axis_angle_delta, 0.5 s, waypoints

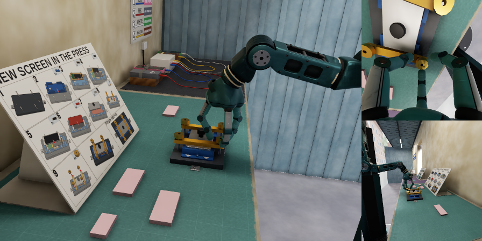R 211 328 66, 0 0 -100, -60 -80 0, 39, tips 0 -27 152, 25 14 152, -24 14 153. Base. Camera -487 620 408, 90 -23 -37, -23 -97 5

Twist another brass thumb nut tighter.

position: 0.0 -0.1 0.0; rotation: 0.04 -0.02 1.00 4.5; gripper: 2.7; thumb: 0.0 0.7 0.0; index: -0.7 -0.4 0.0; middle: 0.7 -0.4 0.0
base: 0.0 0.0 0.0
